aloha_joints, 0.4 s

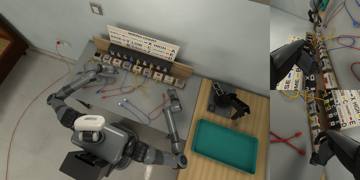R joints 4 64 -26 112 33 -30 -9, 595 -322 861, 49 -25 -84, 65 74 16, 17, tips 17 23 108, 26 69 109, 6 44 75, -13 40 67. L joints 8 58 -6 133 69 -59 -40, 535 197 1006, 54 0 -84, -23 96 -15, 15, tips 18 -24 108, 26 -68 109, 6 -43 74, -13 -40 66. Torso joints 646. Base. Camera 95 -193 2108, 31 14 -94, 41 -91 0
[0.140, 1.007, -0.099, 2.327, 1.196, -1.032, -0.707, 0.16, 0.018, -0.024, 0.108, 0.026, -0.068, 0.109, 0.006, -0.043, 0.074, -0.013, -0.040, 0.066, 0.076, 1.117, -0.452, 1.956, 0.579, -0.528, -0.161, 0.18, 0.017, 0.023, 0.108, 0.026, 0.069, 0.109, 0.006, 0.044, 0.075, -0.013, 0.040, 0.067, 0.646, 0.000, 0.000, 0.000]

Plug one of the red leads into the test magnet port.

[0.141, 1.008, -0.099, 2.327, 1.195, -1.032, -0.706, 0.16, 0.017, -0.024, 0.108, 0.026, -0.068, 0.109, 0.006, -0.043, 0.074, -0.013, -0.040, 0.066, 0.057, 1.070, -0.472, 1.892, 0.536, -0.478, -0.177, 0.18, 0.017, 0.023, 0.108, 0.026, 0.070, 0.109, 0.006, 0.044, 0.075, -0.013, 0.040, 0.067, 0.646, 0.000, 0.000, 0.000]
